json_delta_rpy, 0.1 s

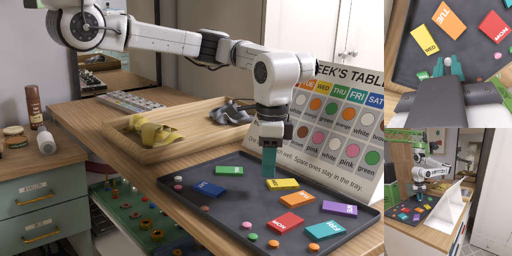R 426 -449 70, 0 -1 -100, -94 -35 0, 17. Base. Camera -364 -707 464, 81 47 -34, 50 -87 0

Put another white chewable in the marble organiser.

{"arm": {"position": {"x": 11.3, "y": 19.2, "z": 11.3}, "grip": 0.01}}
